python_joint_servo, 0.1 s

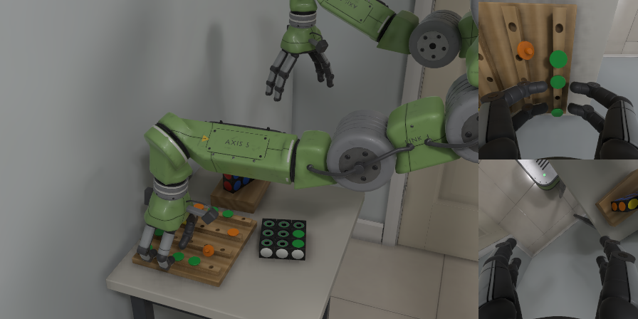R joints 9 -26 85 55 118 150 59, 460 -260 966, 0 0 -100, 65 76 0, 126, tips 18 -74 147, 18 74 147, -18 74 147, -18 -74 147. L joints 3 3 49 40 32 -101 -65, 583 222 813, 13 -1 -99, 4 100 0, 30, tips 19 23 131, 18 -23 131, -18 -23 130, -18 23 131. Torso joints 750. Base. Camera 156 949 1518, 31 -80 -52, -94 -35 -2
right.servo_j([0.164, -0.454, 1.477, 0.966, 2.056, 2.626, 1.035])
right.gripper.move(0.126)
right.move_thumb(0.018, -0.074, 0.147)
right.move_index(0.018, 0.074, 0.147)
right.move_middle(-0.018, 0.074, 0.147)
right.move_ring(-0.018, -0.074, 0.147)
left.servo_j([0.057, 0.045, 0.853, 0.700, 0.560, -1.762, -1.129])
left.gripper.move(0.030)
left.move_thumb(0.019, 0.023, 0.131)
left.move_index(0.018, -0.023, 0.131)
left.move_middle(-0.018, -0.023, 0.130)
left.move_ring(-0.018, 0.023, 0.131)
torso.move(0.750)
base.move(0.000, 0.000, 0.000)

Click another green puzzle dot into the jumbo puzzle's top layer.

right.servo_j([0.163, -0.451, 1.476, 0.964, 2.056, 2.626, 1.035])
left.servo_j([0.055, 0.046, 0.848, 0.700, 0.554, -1.751, -1.130])
left.gripper.move(0.031)
left.move_middle(-0.018, -0.022, 0.130)
